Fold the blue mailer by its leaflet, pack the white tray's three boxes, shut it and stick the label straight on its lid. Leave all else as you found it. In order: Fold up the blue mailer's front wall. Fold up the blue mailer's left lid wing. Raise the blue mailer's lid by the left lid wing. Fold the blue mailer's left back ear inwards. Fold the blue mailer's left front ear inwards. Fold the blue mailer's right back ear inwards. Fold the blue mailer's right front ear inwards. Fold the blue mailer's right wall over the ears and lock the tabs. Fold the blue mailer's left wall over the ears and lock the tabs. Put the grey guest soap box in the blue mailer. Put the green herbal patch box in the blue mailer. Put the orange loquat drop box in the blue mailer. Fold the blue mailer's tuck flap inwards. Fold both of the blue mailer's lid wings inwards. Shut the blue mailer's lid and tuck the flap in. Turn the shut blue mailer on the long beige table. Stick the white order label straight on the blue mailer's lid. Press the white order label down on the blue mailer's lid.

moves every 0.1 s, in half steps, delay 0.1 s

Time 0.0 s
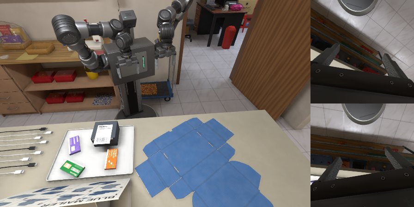C543 R458634462500600500590500543110e397557437 L516626474500600500590500543110e546544535

hold
R500496500 L500496500
R500482500e500484500 L500482500e500484500
R500466500e500466500 L500466500e500466500
R500448500e498450501 L500450500e498452501
R498444501e497448503 L500444500e497450503
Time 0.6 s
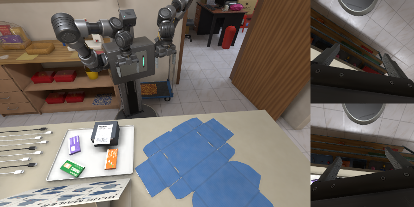C543 R458631462500600500590500543110e397554437 L516623474500600500590500543110e546541536

R500444500e497450503 L500444500e497450503
R500450500e499452503 L500448500e499452503
R500454500e500454500 L500454500e500454500
R500456500e500454500 L500456500e500454500
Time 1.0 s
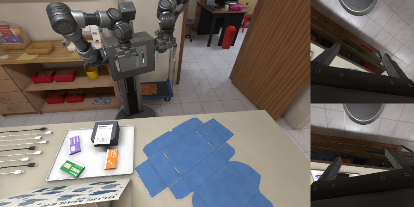C543 R458620462500600500590500543110e397544438 L516612474500600500590500543110e545532536

R500456500e502454499 L498456501e502454499
R500462500e502456495 L499462503e503456497
R500476500e506468493 L500476500e506466493
hold
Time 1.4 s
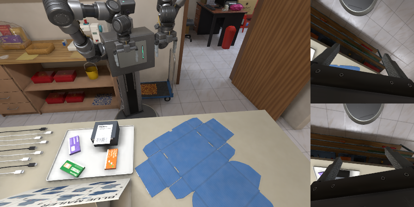C543 R458612462500600500590500543110e397535438 L516604474500600500590500543110e546523536

hold
hold
hold
L499498503
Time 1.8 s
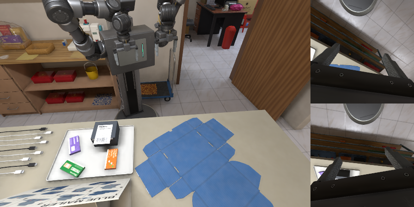C543 R458611461500600500590500543110e398534437 L517603473500600500590500543110e546521535

R499498498499508498460 L502498499497492499460
R500498485498538494460 L511500485489464500460e535518486
R501498470494570491460 L521502472480434499460e561534469
R501498459494592490460 L529504465475414501500e567538467
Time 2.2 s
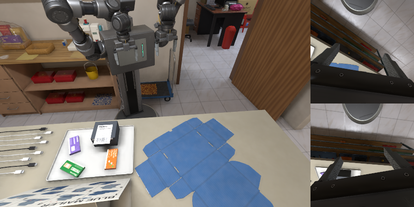C543 R458610461501600499593499536099e397534437 L517603473500600498587501550110e548522535

R503498458496594489460 L531506464475412501464e550534474
R502496461497594486460 L529504465472412505500e535524484
R500496461498594484460 L525502466471412507500
R499496460497594482460 L525500466468412512500
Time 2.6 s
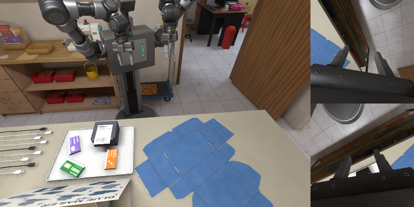C543 R458610453507600494597492475050e393535436 L523604466505598482545514588060e559528530

R501498459499594481464 L527502466467414515500
R503498458499594481500e482504498 L529502465467416520500
R502496461501592480500e479492513 L529502465466418522500
R499496460502592478500e477488518 L529502465465420525500
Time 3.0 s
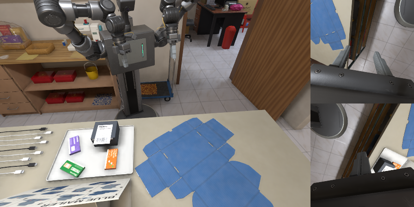C543 R459610445513598487562482424000e390536434 L528604460511594466489535593060e562530529

R500494461503592475500e478492511 L528500467463420527500
R499496460503592475500e485502500 L528500467462424530500
R501496459504592473500e490506495 L529500465459424533500
R501498459506590472500e489506494 L529502465459428538500
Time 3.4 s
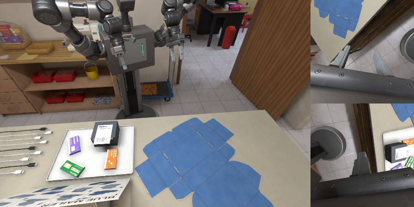C543 R459609437518596480504479402000e386535436 L534604453517586452438547563060e565532529

R501498459505588470500e490506495 L527500466458430540500
R501496459507588469500e491506495 L527500466457434543500
R501496459506588467500e490496508 L528498467457436543500
R499496460508588465500e488490513 L528498467456438547500
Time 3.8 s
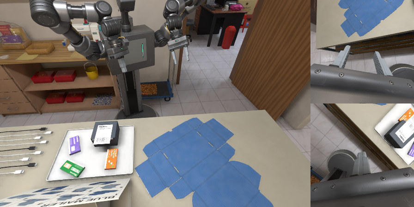C543 R459608429522594472445488417000e384536435 L539605446522576438409538514060e567535528

R499496460508588465500e491494510 L528500467455442550500
R499494460509586462500e493502498 L528498467452444553500
R499496460509586462500e496506495 L525500471455452550500
R498496458510584460500e497506493 L516500481471468531500
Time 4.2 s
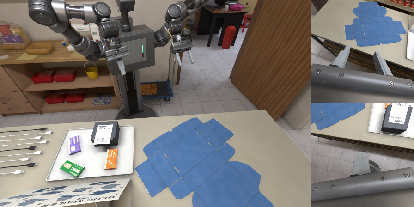C543 R459608422524590464408509462000e382535436 L545604440526563427405504469060e570538526

R499496460509582458500e497506493 L505500491488488513500
R499494460510582455500e497506493
R497496460510582455500e499502498
R499496460510580455500e500492511
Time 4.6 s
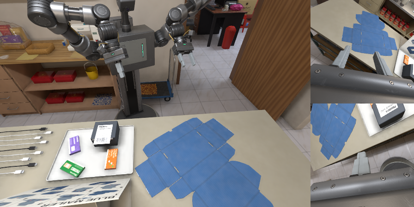C543 R459607413526586456408537516000e381537434 L547604437528557423411486457060e571539524

R499496460509578453500e502492510
R499494460510578449500e503500501
R499494464509572451500e503506492
R499498475507548469500e504504494
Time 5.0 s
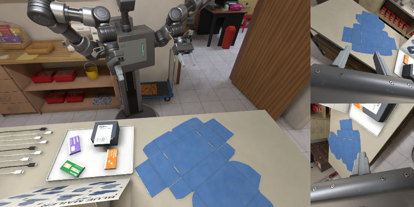C543 R459606406527581448444557560000e381536435 L547604437528557423411486458060e571539524

hold
hold
hold
hold
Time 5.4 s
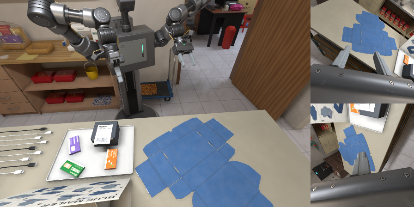C543 R459606402526579445466561571000e382537435 L547604437528557423411486458060e571539524

hold
B501500500
B508500502
R500500500499500498500 B522500504
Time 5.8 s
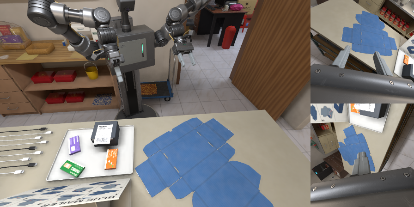C543 R459606402526579445466561571000e382537435 L547604437528557423411486458060e571539524

B537500507
B549500509
R506506489 B557501511
B562501512
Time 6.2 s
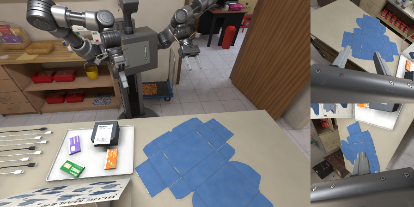C543 R468606388528579445465562570000e389537421 L556604425529557423411486456060e577539514

B564501511
B562500510
B555500509
B546500509
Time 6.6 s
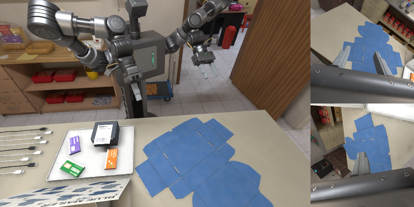C543 R485606366530579446463562569000e404537397 L571604405531557424413486453060e589539496

B532500507
B517500504
hold
hold
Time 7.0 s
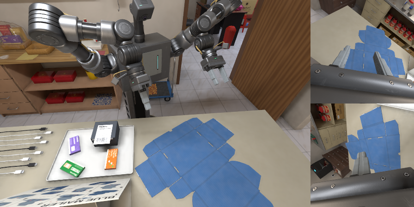C543 R493606356530579447461561569000e413537383 L579605396533558425414486452060e597539486

hold
hold
hold
hold
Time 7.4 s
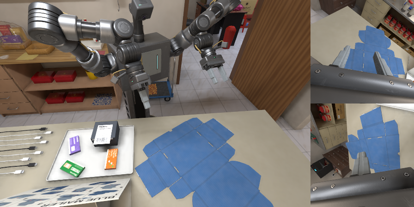C543 R493606356531579446462562569000e413537383 L578604397533557425414486452060e596539486

hold
R500504504502500499500 L497504497502500499500
R510528513511498500500 L488534475512502502500
R520556524520494501500 L476568449522504506500
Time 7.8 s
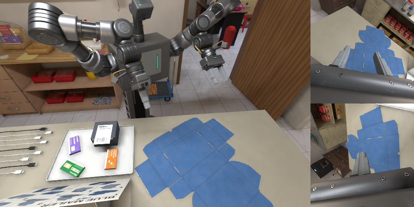C543 R493606357531579447462561569000e413537383 L578605397533558425414486452060e596539485

R527574530527492502500 L468590431529506508500
R527578530529492502500 L467594427532508509500
R528574534530492501500 L466592430531508507500e475540404
R527572537528492500500 L464588435531508507500
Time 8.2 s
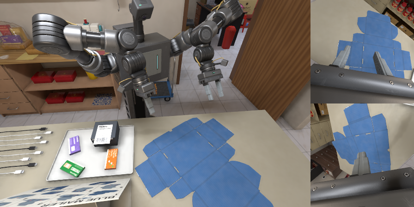C543 R497620363532587462458548577000e417542377 L572621384526573437412491453060e594545469

R525572537528492500500e523542465 L464588435531506507500
R525574535529492502500 L465588434532506509500
R527572535529492502500 L467590432531506507500
R527572537529492502500 L468588435531508507500
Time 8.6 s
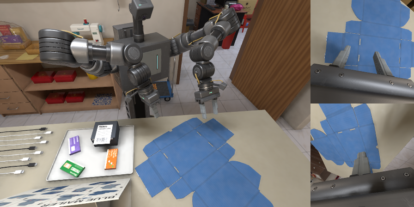C543 R503634370532593481453533582000e422551370 L565639371520586452411496455060e588554451

R527572537530492499500 L467590438531508507500
R527570535530492499500 L470592441527506509500
R525570535528492500500e525558471 L477598453517504506500
R525570537529492502500 L486602469507502502500
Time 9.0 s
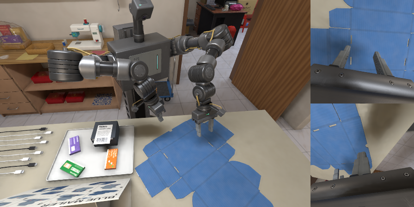C543 R508648377533595501449517584000e427562362 L560656359513594470409500459060e577568434

R528570538529492502500 L495592487e486556471
R527564535526492500500 L499574498
R515542522517496500500 L499548498
R504518509 L499530498
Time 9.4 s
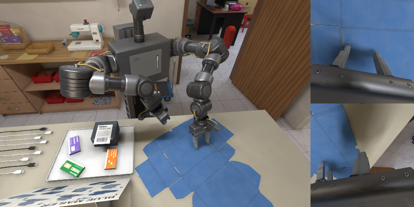C543 R513661383531593519444501583000e433574358 L558673356513595471409500459060e573580427

L502518499500500500500
L503518501
hold
hold
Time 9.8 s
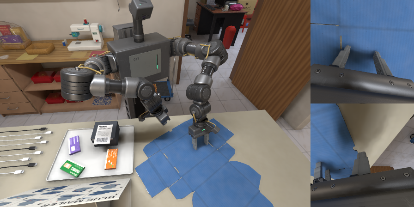C543 R513661384531593521444500583000e434576357 L558675356513595470409500459060e574582426

hold
hold
hold
R505502496
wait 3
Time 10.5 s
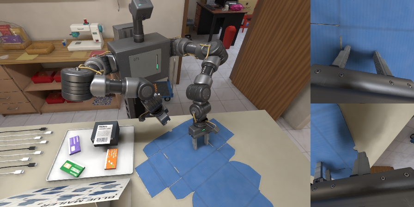C543 R513662384531593521444500583000e434577357 L558675356513595470409500459060e573582426

R502532495
R506562493500498500500
R506570493
R506554493
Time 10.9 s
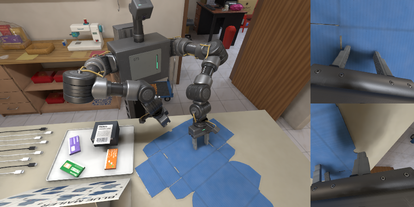C543 R513667384531593521444500583000e435580356 L558675356513594470409500459060e573582426

R504536494e507520495
R502528495e506512498
R506516489
R511508485
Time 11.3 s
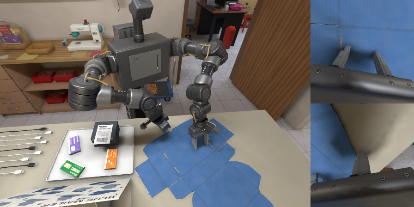C543 R514675383531593521444500583000e437586354 L558675356513595470409500459060e573582426

R512506482
R510504487
R507496491497500497500
R507486491493500494500
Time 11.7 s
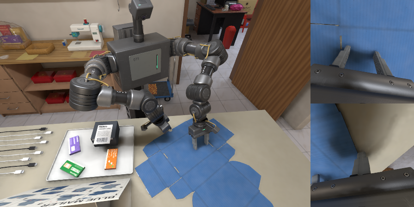C543 R515675381530593521444500583000e438586355 L558675356513594470409500459060e574583426

R510474487487500490500
R512468487482500488500
R515464483476502484500
R518464480473502481500
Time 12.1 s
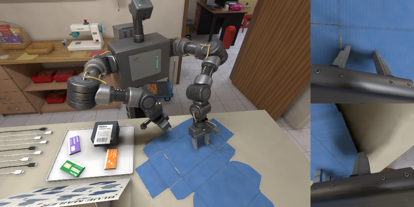C543 R515672380535593515444507582000e436583355 L559675356513594470409500459060e574582426

R521462472473500481500
R524464469476500482500
R528468463481500486500
R531474460487500490500e502484506
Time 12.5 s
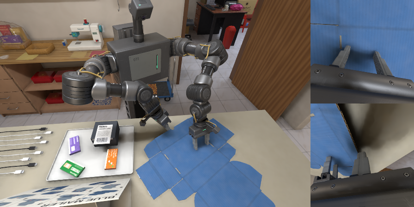C543 R517665377545589501445527580000e434579356 L559675356514594470409500459060e574583426

R528482461491500495500
R525486464494500496500
R522496468494500496500
R520502469494500496500
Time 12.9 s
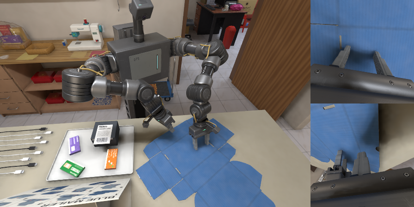C543 R523661370549587494447535577000e434577356 L559675356514594470409500459060e574582426

R519510471494500496500
R520512469491500495500
R522516468489500494500
R522516468488500492500
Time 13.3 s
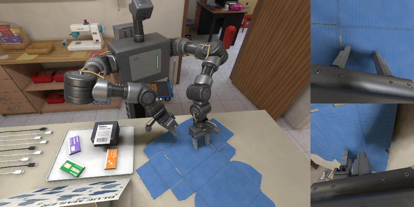C543 R527662364552585491448539576000e435580356 L559675356514594470409500459060e574582426

R517520472488502492500
R512518476488502492500
R507512486491500495500
hold
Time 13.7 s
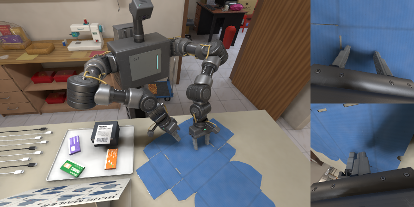C543 R530666359556581484451548573000e436584355 L559675356514594470409500459060e574582426

hold
R502502499
hold
R501502497
R497498503
R481482527509500505500e494474507
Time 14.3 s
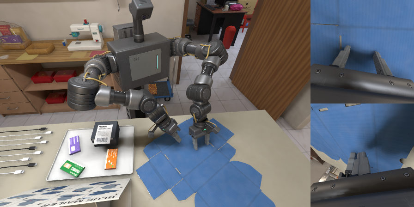C543 R530666358557581483451550572000e436585354 L559675356514594470409500459060e574582426

R464466555517498510500e485452512
R448468576520498513500e479450513
R439484586521498515500e480464510
R436500590523498515500e483476507
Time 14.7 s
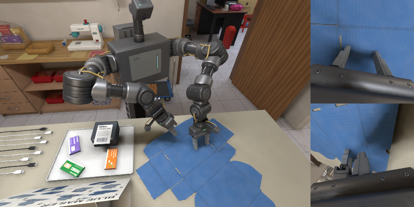C543 R524661367553584490448541575000e434578356 L559675356514594470409500459060e573582426

R440510582523498515500
R464536551520498513500
R489562515518500512500
R506566493513500510500
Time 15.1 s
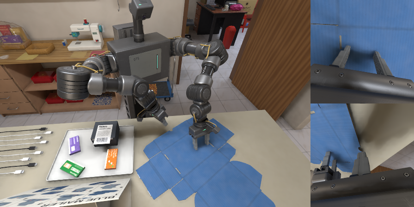C543 R513663382545589502445526579000e431576356 L559675356514594470409500459060e574582426

R507554491509500507500
R504536494506498504500
R504526494506500504500
R509514486
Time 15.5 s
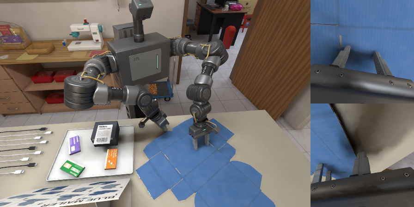C543 R514673381540591508443518580000e434584354 L559675356514594470409500459060e574582426

R514506481
R512494482
R509484486
R514472481497500499500
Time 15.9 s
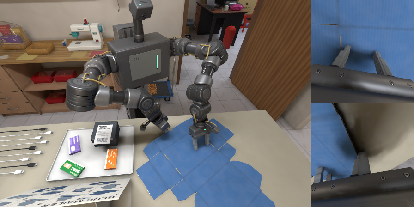C543 R516675379539592510443515581000e435586354 L559675356514594470409500459060e574582426

R516466476497500497500e497470508
R522462470490500491500
R525466466485500489500
R528470463480502487500
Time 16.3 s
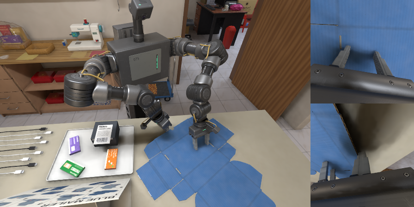C543 R517669377540591509443518580000e434581355 L559675355514594469409500459060e574582426

R530474460481502486500
R531482458485502489500
R531488458491502493500
R528492461491502495500
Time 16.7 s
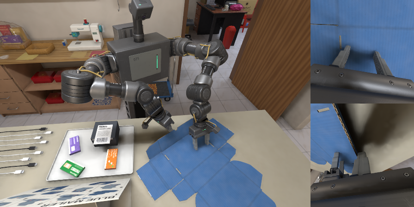C543 R521663371547588499445531577000e433578356 L559675355514594469409500459060e574582426

R524494467491500493500
R524502467488500492500
R525510464488500492500
R525516464488502492500
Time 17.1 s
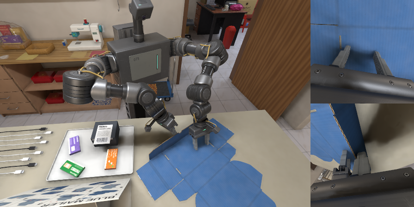C543 R526662365551586494446537575000e434579356 L559675355514594470409500459060e574582426

R524522467488502492500e509516496
R521524470488500492500
R516522474488500492500
R510516483491500495500
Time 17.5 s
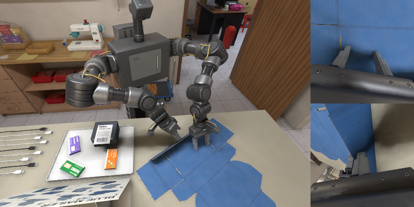C543 R530664359556582487449546572000e436582355 L559675355514594470409500459060e574582426

hold
hold
hold
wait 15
R497502499
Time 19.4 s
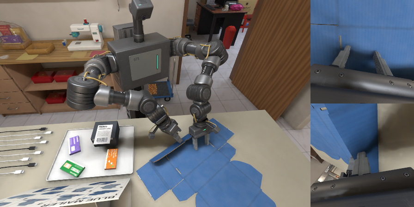C543 R531666357558580484450550571000e436584355 L559675356514594470409500459060e574582426

R489492511503500503500
R479482528506498504500
R468478545507498506500
R461482554506498504500
